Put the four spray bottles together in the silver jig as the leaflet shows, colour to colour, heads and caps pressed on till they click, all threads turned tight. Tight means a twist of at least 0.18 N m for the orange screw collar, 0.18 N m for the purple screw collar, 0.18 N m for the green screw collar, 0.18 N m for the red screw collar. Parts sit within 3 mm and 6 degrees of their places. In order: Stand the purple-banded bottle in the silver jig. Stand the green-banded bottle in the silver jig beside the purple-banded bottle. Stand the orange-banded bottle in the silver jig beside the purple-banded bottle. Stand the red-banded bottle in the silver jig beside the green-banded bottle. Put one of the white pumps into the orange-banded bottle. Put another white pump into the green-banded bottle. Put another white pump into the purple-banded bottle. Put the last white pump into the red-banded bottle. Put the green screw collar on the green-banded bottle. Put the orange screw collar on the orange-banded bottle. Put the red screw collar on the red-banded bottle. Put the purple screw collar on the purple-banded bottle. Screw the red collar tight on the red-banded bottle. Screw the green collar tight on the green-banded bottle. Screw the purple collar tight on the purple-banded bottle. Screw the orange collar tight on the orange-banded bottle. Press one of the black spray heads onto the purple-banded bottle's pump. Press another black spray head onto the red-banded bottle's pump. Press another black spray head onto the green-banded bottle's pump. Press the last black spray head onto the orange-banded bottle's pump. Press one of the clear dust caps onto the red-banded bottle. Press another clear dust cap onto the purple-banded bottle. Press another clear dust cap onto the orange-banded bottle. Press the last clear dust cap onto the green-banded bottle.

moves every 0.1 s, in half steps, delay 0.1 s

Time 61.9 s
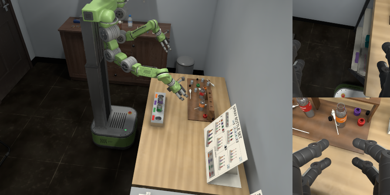C540 R577771581567574505509499400037t518473646i518526647m482527647r482474647e475736625 L554763743559581502502500400126t518574647i518426647m482426647r482574647e448745752

R608506520499546490500
R607508521500546488500
R601510520499542490500
R593512517499538490500
R567506513498528492500
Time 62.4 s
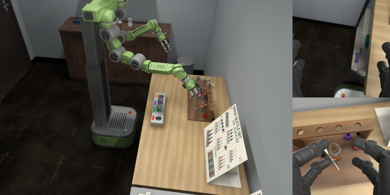C540 R606773585569569479470500405037t518473646i518526647m482527647r482474647e491732630 L554763743559581502502500400126t518574647i518426647m482426647r482574647e448745752

R539504510497518493500
R516500505498510496500
hold
hold
hold
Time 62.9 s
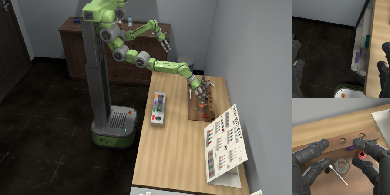C540 R611774586569567472462500408037t518473646i518526647m482527647r482474647e496730631 L554763743559581502502500400126t518574647i518426647m482426647r482574647e448745752

hold
hold
R499500502
R497500501
hold
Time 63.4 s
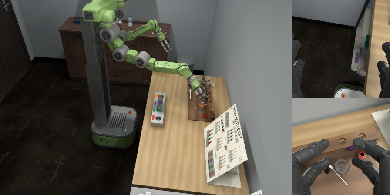C540 R611774586569567472462500408037t518473646i518526647m482527647r482474647e496730631 L554763743559581502502500400126t518574647i518426647m482426647r482574647e448745752

hold
hold
R497512501
R496526502
R496530502
R499528502
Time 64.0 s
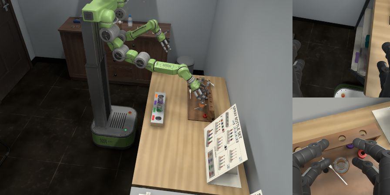C540 R611778586569567472462500408037t518473646i518526647m482527647r482474647e496731631 L554763743559581502502500400126t518574647i518426647m482426647r482574647e448745752

R499524502
R496518502
R496508502
hold
R497498501
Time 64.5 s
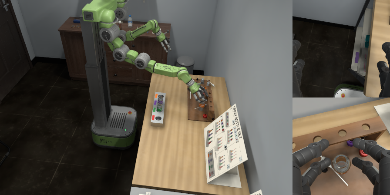C540 R611783586569567472462500408037t518473646i518526647m482527647r482474647e496733631 L554763743559581502502500400126t518574647i518426647m482426647r482574647e448745752

Rt500502500i500497500m500497500r500504500
Rt500508500i500492500m500492500r500509500
Rt500511500i500488500m500488500r500513500
Rt500511500i500489500m500489500r500508500
Rt500505500i500495500m500495500r500506500
Rt500499500m500498499r500504499
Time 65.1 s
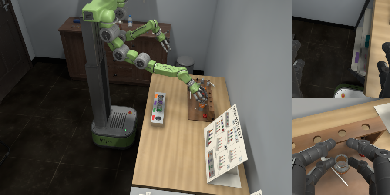C540 R611783586569567472462500408013t518486646i518514647m482518647r482482648e496733631 L554763743559581502502500400126t518574647i518426647m482426647r482574647e448745752

Rt500502499i500495498m500493497r500509497
Rt500506497i500490496m500487495r500514494
Rt500509496i500487494m500483493r500518492
hold
Rt500503499
Rt500499501i500501501m500488496r500512496
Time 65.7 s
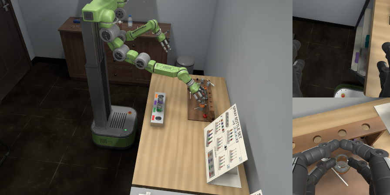C540 R611784586569567472462500408000t518491643i518504642m482517646r482484647e496733631 L554763743559581502502500400126t518574647i518426647m482426647r482574647e448745752

Rt500495502i500507503m500494498r500506498
hold
Rt500501500i500500499m500489496r500512496
Rt500506498i500492496m500483494r500517493
Ri500491496
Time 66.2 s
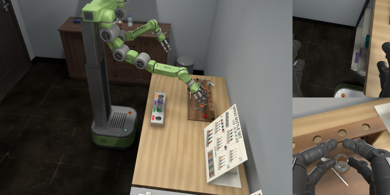C540 R611783586569567472462500408004t518489645i518508644m482518647r482484647e496733631 L554763743559581502502500400126t518574647i518426647m482426647r482574647e448745752

hold
Rt500499500i500500501m500488496r500512496
Rt500495501i500507503m500494498r500506498
hold
Rt500501500i500501500m500489496r500511496
Rt500506498i500492496m500483494r500517493
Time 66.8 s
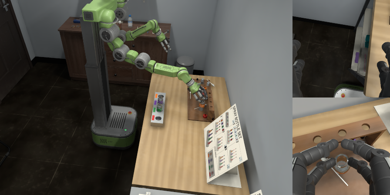C540 R611783586569567472462500408007t518487645i518510644m482518647r482484647e496733631 L554763743559581502502500400126t518574647i518426647m482426647r482574647e448745752

hold
Ri500494498
Rt500499501i500500501m500488496r500512496
Rt500495502i500507503m500495498r500506498
Ri500506502
Rt500500499i500500499m500489496r500512496
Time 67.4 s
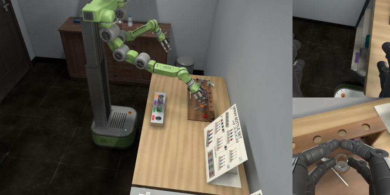C540 R611783586569567472462500408003t518489645i518508644m482518647r482484647e496733631 L554763743559581502502500400126t518574647i518426647m482426647r482574647e448745752

Rt500506497i500492496m500483493r500517493
Rm500483494
Rt500504499i500495498
Rt500499501i500501501m500488496r500512496
Rt500495502i500507503m500494498r500506498
Ri500506503
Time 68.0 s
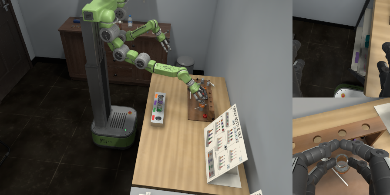C540 R611783586569567472462500408000t518491644i518505643m482517647r482484647e496733631 L554763743559581502502500400126t518574647i518426647m482426647r482574647e448745752

Rt500501500i500499500m500489496r500511496
Rt500506498i500492497m500483494r500517494
Ri500491496r500517493
Ri500495497
Rt500499500i500501500m500488496r500512495
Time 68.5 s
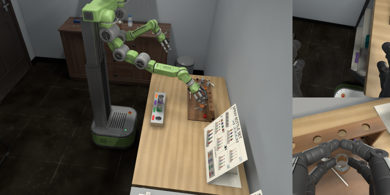C540 R611783586569567472462500408000t518491644i518504642m482517647r482485647e496733631 L554763743559581502502500400126t518574647i518426647m482426647r482574647e448745752

Rt500495501i500507502m500494498r500506498
hold
Rt500501500i500500501m500489496r500511496
Rt500506498i500492497m500483494r500517493
hold
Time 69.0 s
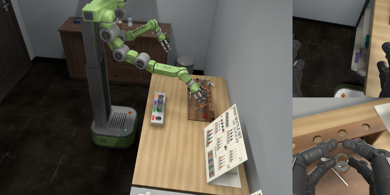C540 R611783586569567472462500408001t518490644i518507644m482517647r482484647e496733631 L554763743559581502502500400126t518574647i518426647m482426647r482574647e448745752

hold
Rt500499500i500501500m500488495r500512495
Rt500495502i500506502m500495498r500506498
hold
Rt500501500i500499500m500489496r500511496
Rt500506498i500492497m500483494r500516494
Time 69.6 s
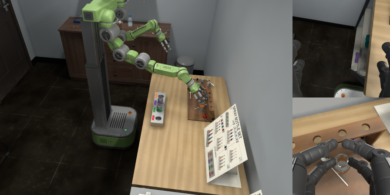C540 R611783586569567472462500408005t518488645i518509644m482518647r482484647e496733631 L554763743559581502502500400126t518574647i518426647m482426647r482574647e448745752

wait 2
Rt500499500i500501500m500488496r500512496
Rt500495501i500507502m500495498r500506498
hold
Rt500501500i500499500m500489496r500511496
Rt500506498i500492497m500483494r500516493
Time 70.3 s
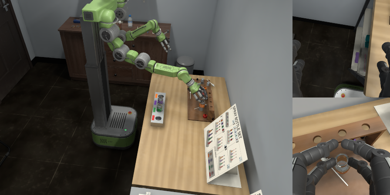C540 R611783586569567472462500408007t518487645i518510644m482518647r482484647e496733631 L554763743559581502502500400126t518574647i518426647m482426647r482574647e448745752

R496496502
hold
Rt500499500i500501500m500488496r500512496
Rt500495502i500506503m500494499r500505499
Rm500494498
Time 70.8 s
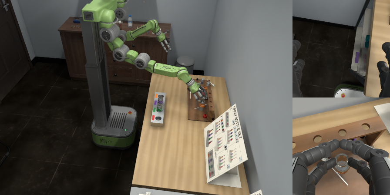C540 R611783586569567472462500408000t518490644i518506643m482517647r482484647e496733631 L554763743559581502502500400126t518574647i518426647m482426647r482574647e448745752

R499490502t500501500i500499500m500488496r500512496
R499478502t500506497i500492496m500483493r500517493
R492462502
R482448506496504500500
R458452511487512502500t500499501i500501501m500488496r500512496e467522527
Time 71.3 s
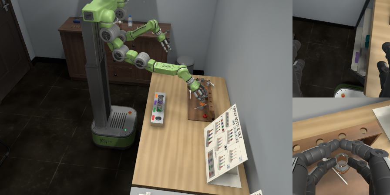C540 R609776586568567470461499408000t518491643i518504642m482517646r482485647e494732632 L554763743559581502502500400126t518574647i518426647m482426647r482574647e448745752

R424470521479520503500t500495502i500507502m500495498r500506498e439550545
R398486528473526502500i500506502e420562554
R389488530471528501500t500501500i500500499m500489496r500511496e414556555
R389490530474526500500t500506498i500492497m500483494r500516493e417544547
R392492530479524499500
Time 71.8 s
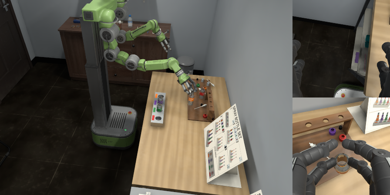C540 R583771592558558443443479421000t518490644i518507643m482517646r482485647e473746645 L554763744559581502502500400126t518574647i518426647m482426647r482574647e448745752

R393496533485522498500
R394498535491520499500t500499500i500500501m500488496r500512496
R394498538499518497500t500495501i500507502m500495498r500505498
R397498542508512495500i500506502
R398500547519506495500t500501500i500501500m500489496r500511496
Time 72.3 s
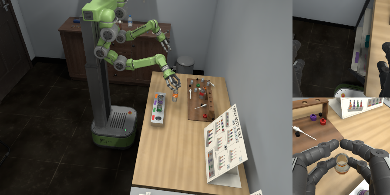C540 R555770602551554433431479431005t518487645i518509644m482518647r482484647e448752653 L554763744559581502502500400126t518574647i518426647m482426647r482574647e448745752

R398504550531502496500t500506498i500492497m500483494r500516494
R415506546535498496500
R440504536530498497500m500484494
R466502521520498498500t500499500i500501500m500489496r500512495
R486502508t500495502i500507502m500495498r500506498
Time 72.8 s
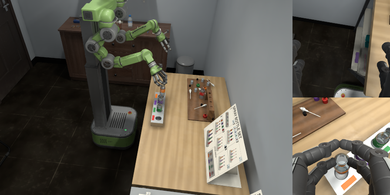C540 R536771613554567449431500428000t518491644i518505643m482516646r482485647e429749655 L554763744559581502502500400126t518574647i518426647m482426647r482574647e448745752

R496502502
Rt500501500i500499500m500489496r500511496
Rt500506498i500492497m500483494r500516494
hold
R497500501m500484494
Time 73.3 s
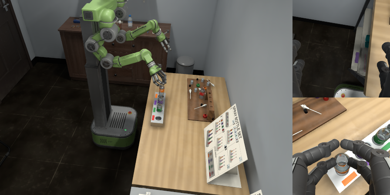C540 R536771613554567449431500428000t518491644i518505642m482516646r482485647e428749655 L554763744559581502502500400126t518574647i518426647m482426647r482574647e448745752

R498510503497500501500t500499500i500501500m500489496r500512496
R496522507t500495501i500506502m500495498r500506498
R497530505
R497534501t500501500i500500501m500490496r500511496
R497530501498500499500t500506498i500492497m500484494r500516493
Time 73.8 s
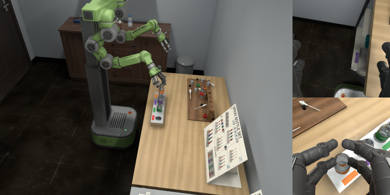C540 R535777614553567448431499428006t518488645i518509644m482517646r482485647e427751655 L554763744559581502502500400126t518574647i518426647m482426647r482574647e448745752

R497526501m500484494
R499522502
R499516502i500497498r500515494
R497508501t500498500i500503500m500490496r500509496
R498502499t500489502i500513503m500501499r500498499
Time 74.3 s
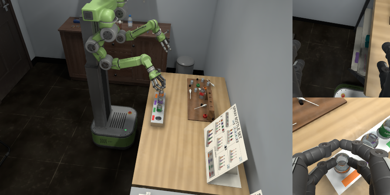C540 R535783614553566448431499428000t518491644i518505642m482517646r482485646e426752655 L554763744559581502502500400126t518574647i518426647m482426647r482574647e448745752

Rt500484503i500520504m500508500r500490500
Rm500509501r500490501
Rt500493501i500511502r500491501
Rr500496500
Rm500501500r500499500
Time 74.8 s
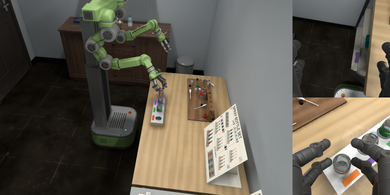C540 R535783614553566448431499428035t518475646i518525647m482526647r482474647e426752655 L554763744559581502502500400126t518574647i518426647m482426647r482574647e448745752

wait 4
R500500500
hold
hold
hold
R497486501
R502472501
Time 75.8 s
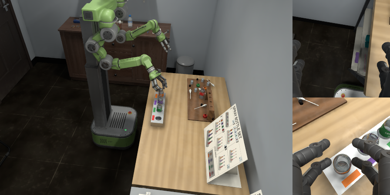C540 R535783614553567448431499428035t518475646i518525647m482526647r482474647e426752655 L554763744559581502502500400126t518574647i518426647m482426647r482574647e448745752

R521462501500494500500
R545458504502488501500t500499500i500501500m500501500r500499500
R576464507502484501500
R599474507500478500500
R611480507501474498500
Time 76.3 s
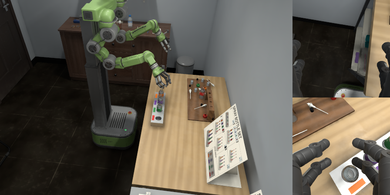C540 R548773615558567454438499421036t518474646i518526647m482526647r482474647e440751653 L554763744559581502502500400126t518574647i518426647m482426647r482574647e448745752

R611486510501474498500
R611488510501474498500
R610490509501474498500
R610496509503474499500
R610500509503474499500
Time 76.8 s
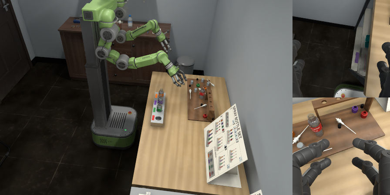C540 R576771617566567467456499410037t518474646i518526647m482527647r482473647e461748650 L554763744559581502502500400126t518574647i518426647m482426647r482574647e448745752

R610504509501474498500
R610508509501474498500
R603512508501474498500
R592512507501478498500
R567510506502484497500
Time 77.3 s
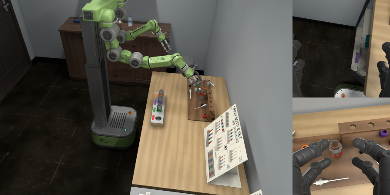C540 R610773620572568486481500402037t518474646i518526647m482527647r482473647e491736643 L554763744559581502502500400126t518574647i518426647m482426647r482574647e448745752

R540504504502490497500
R515502502501494498500
hold
hold
hold
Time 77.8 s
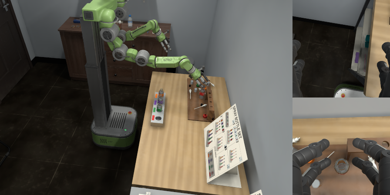C540 R618774621573567491488501401037t518474646i518526647m482527647r482473647e496733642 L554763744559581502502500400126t518574647i518426647m482426647r482574647e447745752

R499514502
R498528503
R496532502
R497528501
R496524500
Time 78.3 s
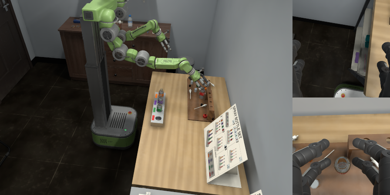C540 R618780621573568491488501401037t518474646i518526647m482527647r482473647e496735642 L554763744559581502502500400126t518574647i518426647m482426647r482574647e448745752

R497516501498500499500
R497508501
hold
hold
Rt500503500i500496500m500497500r500503500
Rt500508500i500491500m500491500r500509500
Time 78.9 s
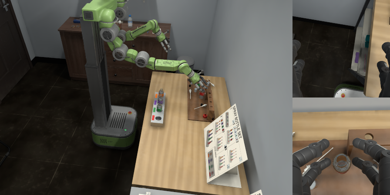C540 R618783621573567491488500401037t518474646i518526647m482527647r482473647e496736642 L554763744559581502502500400126t518574647i518426647m482426647r482574647e448745752

Rt500512500i500487500m500488500r500512500
Rt500504500i500497499m500497499r500503499
Rt500505499i500492498m500492498r500507498
Rt500506497i500489495m500488495r500512495
Rt500509496i500485494m500484494r500516494
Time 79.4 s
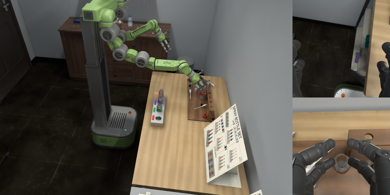C540 R618783621573567491488500401015t518484646i518515646m482517646r482482646e496736642 L554763744559581502502500400126t518574647i518426647m482426647r482574647e448745752

Ri500490496r500515495
Rt500503499m500486495r500514495
hold
Rt500495502i500507503m500496499r500504499
Ri500508503m500497499r500503499
